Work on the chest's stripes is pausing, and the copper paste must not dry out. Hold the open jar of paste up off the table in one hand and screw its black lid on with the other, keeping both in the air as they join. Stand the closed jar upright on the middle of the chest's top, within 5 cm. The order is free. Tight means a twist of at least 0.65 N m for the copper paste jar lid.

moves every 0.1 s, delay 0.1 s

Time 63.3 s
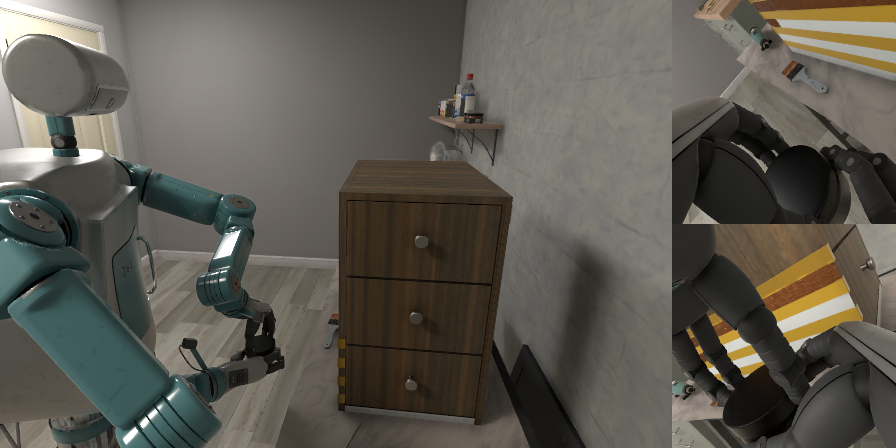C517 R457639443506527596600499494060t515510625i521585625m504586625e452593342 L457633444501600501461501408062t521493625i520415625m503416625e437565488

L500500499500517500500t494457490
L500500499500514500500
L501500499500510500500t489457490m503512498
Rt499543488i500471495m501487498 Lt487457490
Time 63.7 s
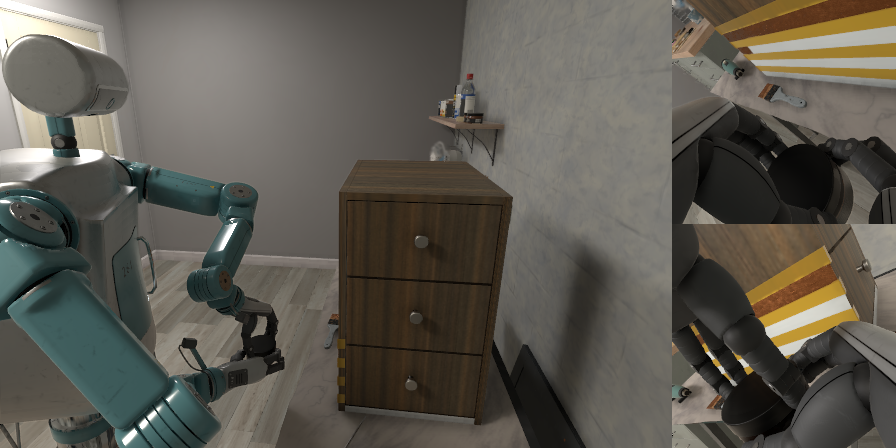C517 R457639443508527596600499492059t518510625i520584625m503584624e452593343 L456633444501600501446502416061t526492624i519415625m502417625e438561489

hold
Lt485457490
Rt497543488 Lt484457489
L500500499499507500500
L500500499499511500500t483456489m503512498
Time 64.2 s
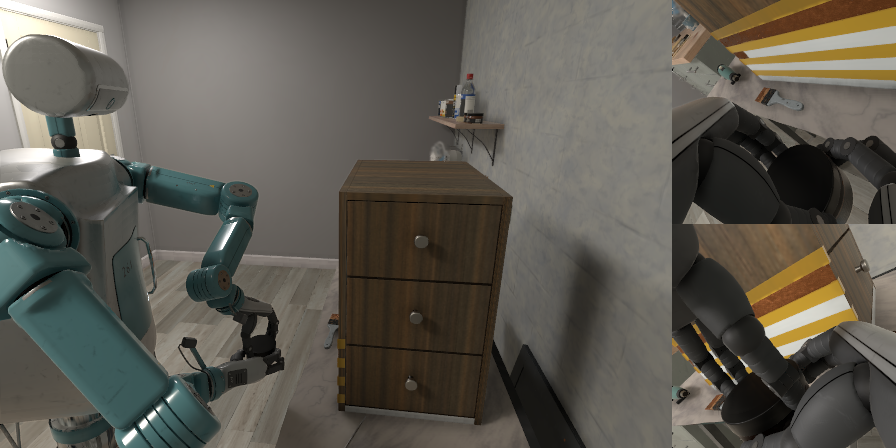C517 R457639443509527596600499491059t518510625i520584625m503584624e451593343 L457633444501600501443502418062t525493625i519415625m503417625e438560490

L500500499500511500500
Rt496543488m502487499 L500500499500509500500t481456489
Lt480456488i503530495
L500500500499506500500
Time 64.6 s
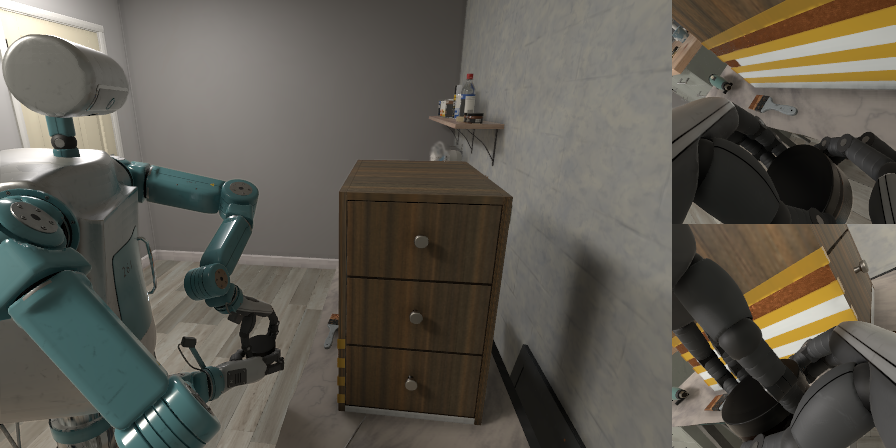C517 R457639443510527596600499490059t518510625i520584625m503584624e451594343 L456633444501600501437502422062t525493625i518415625m503417625e438559491

Rt495543488
hold
Lt488465493i501523497m502509498
Rt494543487i501472495 Lt493489500i501508500m501503500
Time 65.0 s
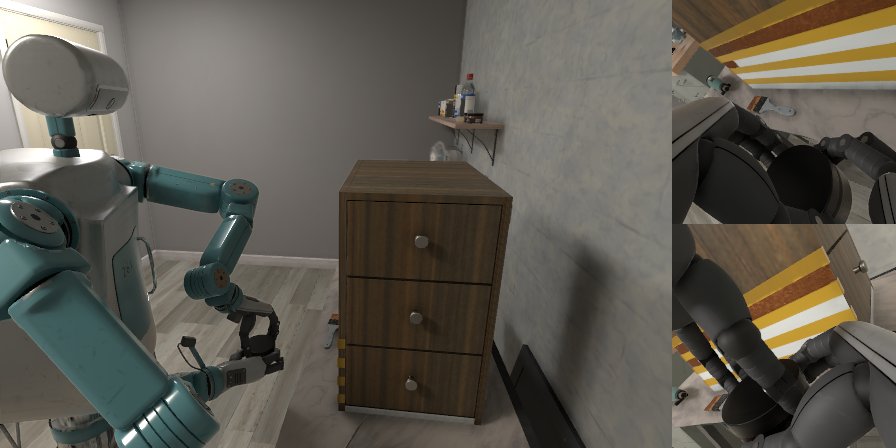C517 R456639443510527596599499490059t517510625i520584625m503584624e451594343 L456633444501600501437501422062t524493625i519415625m503417625e438559491

Lt500501500i500499500m500499500
Lt498501500i501499500
Lt498502500i500497500m501498500
Rt506542489m501485498 Lt498502500i500497500m501498500
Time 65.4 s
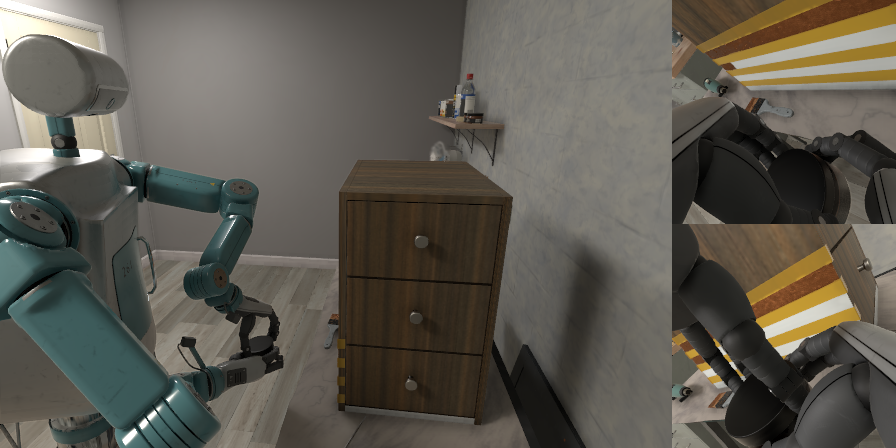C517 R456639443507527596600499493059t507510624i523583625m504586625e452593343 L456633444501600500435501424064t526494624i519414625m502415625e438559491

Rt510542490m500484498 Lt497506500i500494500m501495500
Rt512542490 Lt493510499i501490500m501490500
Rt513542490 Lt490512499i502490500m501490500
Lt493505500i502495500
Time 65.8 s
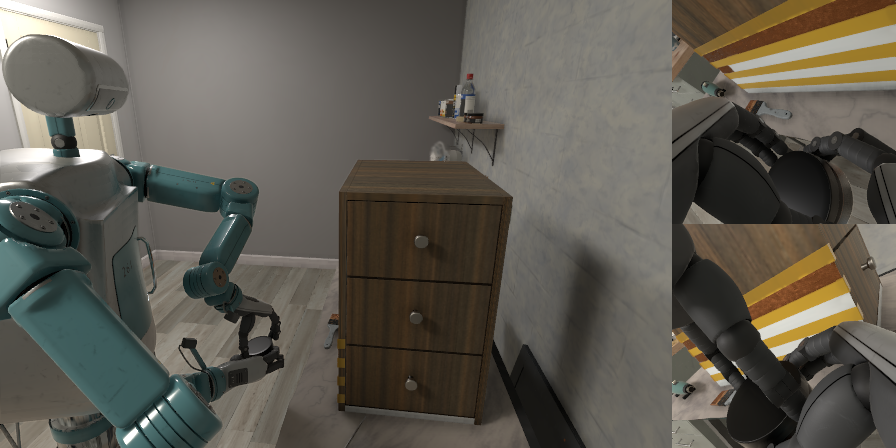C517 R456639443506527596600499494059t506510624i524582625m505586625e452593343 L456633444501600500434501425077t523501624i519407625m503409626e438558492

Rt511543489i497473495 Lt496500500i501500500
Lt496499500
L500500500t496499500
Rt509544489i497473495 L500499500t496499500
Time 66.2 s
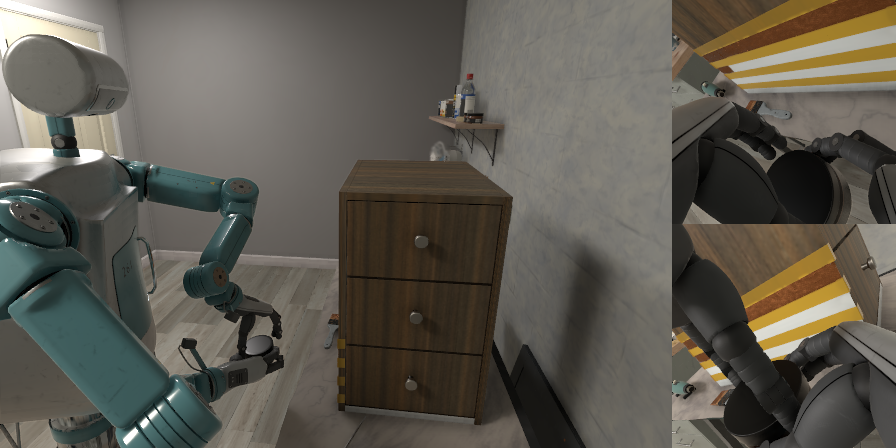C517 R456639443506527596600499494059t511509624i523583625m505585625e452593343 L457632444502600500433501425086t517504624i521402625m504403625e438558492

L500496500t496500500
L499488500t496500500
L500481502
L501475509t499500500
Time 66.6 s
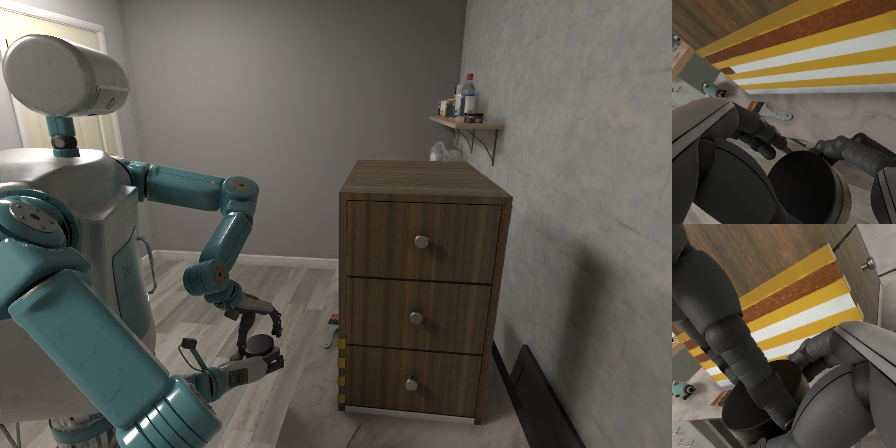C517 R456639443506527596600499494060t515509624i522583625m504584625e452593343 L457630444501600500433501425085t514503625i521403625m504403625e438557492

L501473518t501500500
R499498500501499500500 L501475531t502500500
R498493500502499499500 L502479543e488471539
R496481501505497497500 L502481552e482465544
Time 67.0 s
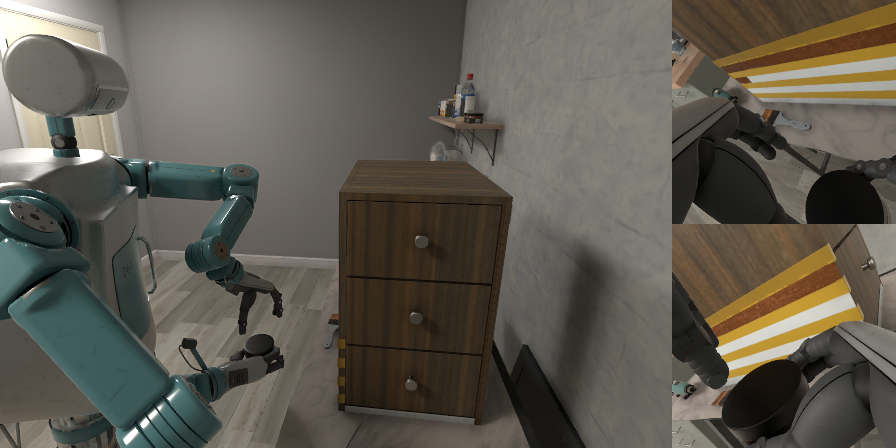C517 R456638443505526596600499495060t515509625i522583625m504584625e452592342 L457619451502600500433501425086t514504625i521403625m504403625e437549501

R494467502508494495500e508489494 L502482555
R493453501511492494500e511484491 L502482555
R493444501514491493500e512481488 L503483554
R495439500514491493500e511479487 L502485547
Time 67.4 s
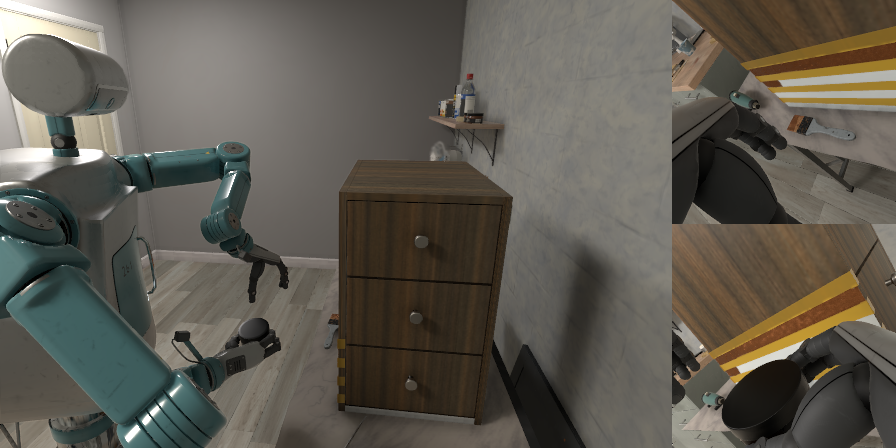C517 R454625443499516599600493502060t515509625i522583625m504584625e455588340 L458611474502600500433501426086t515504625i521403625m504403625e427537521

R498438499512491494500e512476486 L502488538e470494529
R502437498511492494500e512473486 L502492524e480499518
R505437498510493495500e511472487 L501496512
R509437498508495496500e510469487 L500498504
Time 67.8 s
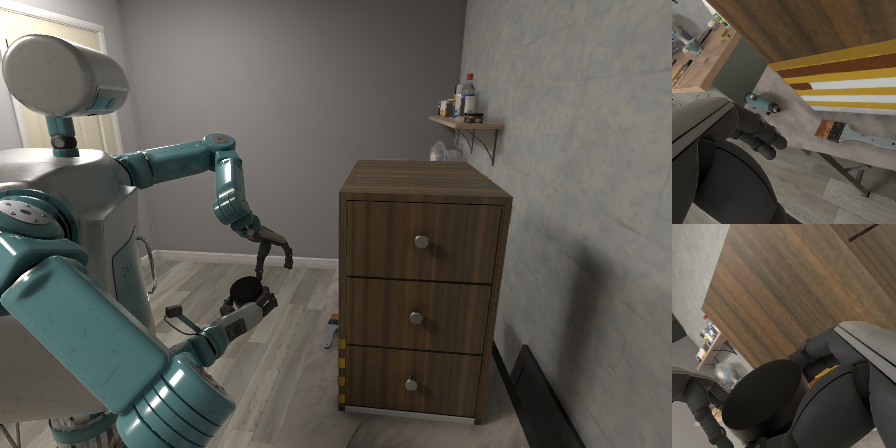C517 R452598443487499599598482512060t516509625i522583625m504584625e460578334 L459606490501600500433501425086t515504625i521403625m504403625e414533534

R513438498507496496500e509467487
R517439499506496497500e508465487
R521440500504497498500e506464488
R526442501502498499500e505462489
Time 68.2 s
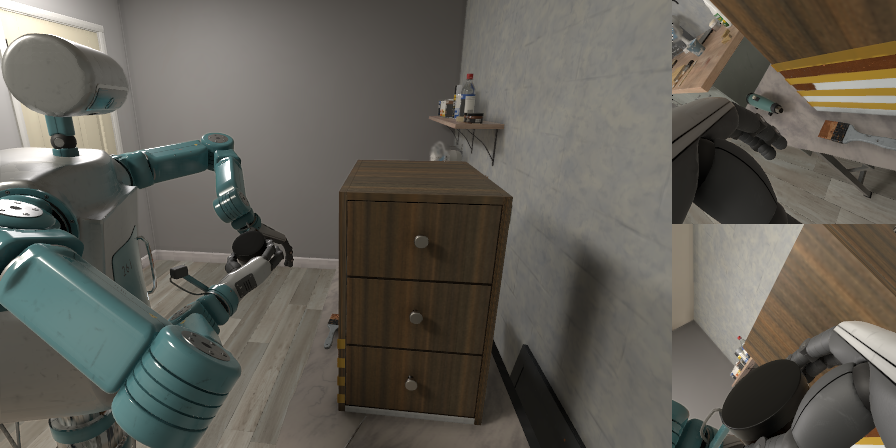C517 R457571442480490597595475517060t516509625i522583625m504584625e464564328 L459606491501600500433501425086t515504625i521403625m504403625e413533535

R529444503501499499500e504461491
R534447505499500500500e503462495
R539450507498501501500e502463497
R544455510497502502500e503463503
